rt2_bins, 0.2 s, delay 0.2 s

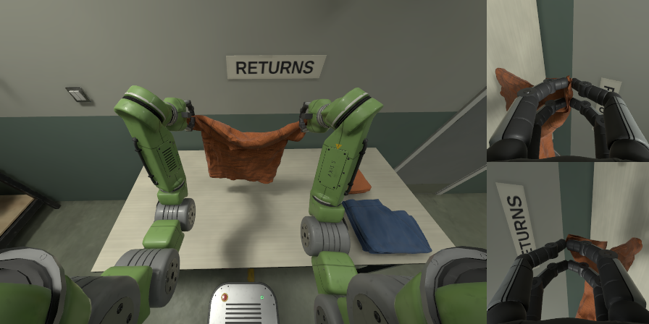R 602 -223 561, 81 -2 -58, -58 1 -81, 0, tips 19 -8 144, 18 5 142, -18 4 142, -18 -5 142. L 611 198 561, 81 -2 -58, 58 -2 81, 0, tips 18 9 144, 18 -7 143, -18 -8 144, -18 9 144. Base. Head 0 49. Camera 112 0 887, 66 0 -75, 0 -100 0

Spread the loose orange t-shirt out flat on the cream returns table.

0 129 125 129 128 128 130 255 128 128 128 128 128 128 128 128 128 128 128 128 127 131 128 128 128 130 255 128 128 128 128 128 128 128 128 128 128 128 128 128 128 128 128 128
